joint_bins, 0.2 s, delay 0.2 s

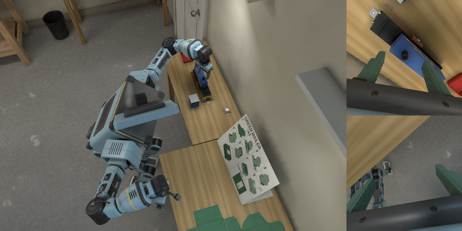R joints 48 108 13 121 119 -102 34, 349 -421 200, 0 0 -100, 0 -100 0, 110. L joints 142 77 -81 109 103 -113 -89, 430 430 170, 0 0 -100, -83 56 0, 68. Torso joints 281. Base. Camera 535 -773 1645, -14 50 -86, 98 20 -4

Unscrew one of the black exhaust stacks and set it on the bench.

128 128 128 128 128 128 128 255 121 132 126 133 123 137 124 158 128 128 128 128
